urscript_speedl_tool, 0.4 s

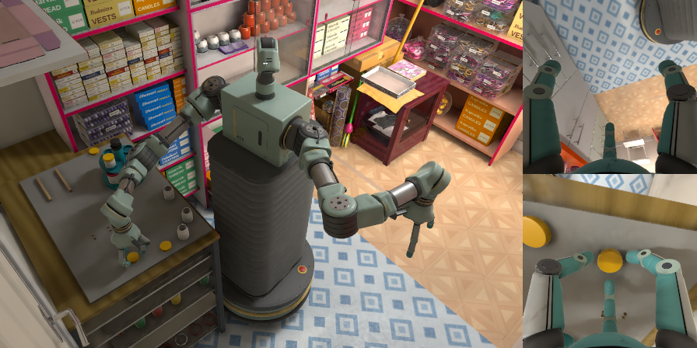R -420 1230 837, 0 100 0, -95 0 -33, 55, tips 0 -35 146, 31 18 146, -31 17 147. L 481 1027 795, 0 100 0, -77 0 64, 142, tips 0 82 147, 71 -41 147, -71 -41 147. Base. Camera 1270, 2 70 71, 100 -3 0

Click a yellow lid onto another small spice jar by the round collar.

speedl(in_tool([-0.001, 0.000, 0.015, 0.00, 0.00, 0.00]), a=5) # right
rq_move(157) # right
set_thumb([0.000, 0.000, 0.000]) # right
set_index([0.000, 0.000, 0.000]) # right
set_middle([0.000, 0.000, 0.000]) # right
speedl(in_tool([0.000, 0.000, 0.000, 0.00, 0.00, 0.00]), a=5) # left
rq_move(0) # left
set_thumb([0.000, 0.000, 0.000]) # left
set_index([0.000, 0.000, 0.000]) # left
set_middle([0.000, 0.000, 0.000]) # left
set_base([0.000, 0.000, 0.000])
